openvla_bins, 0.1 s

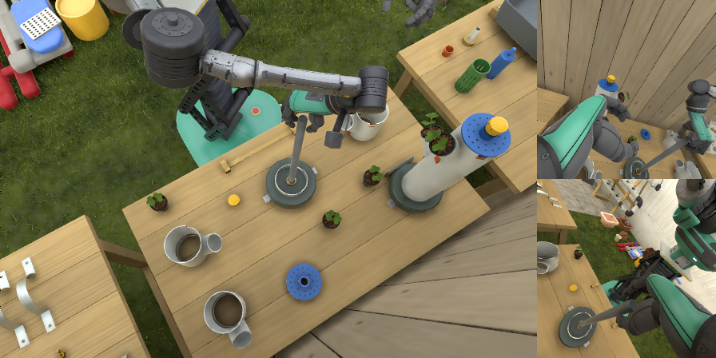R 75 -122 781, 0 32 95, -88 -46 15, 25, tips 15 27 125, 23 66 126, 6 67 125, -10 40 66, -21 39 60. L 286 -362 762, -56 79 24, -76 -61 22, 46, tips 15 -16 124, 23 -77 125, 6 -77 125, -10 -40 66, -22 -39 60. Base. Camera 1138, 0 -32 -95

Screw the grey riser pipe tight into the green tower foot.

129 128 128 126 129 131 41 128 129 128 128 126 128 128 127 128 128 128 128 128 128 128 128 128 128 128 128 128 121 128 128 128 128 128 128 128 128 128 128 128 128 128 128 128 128 128 128
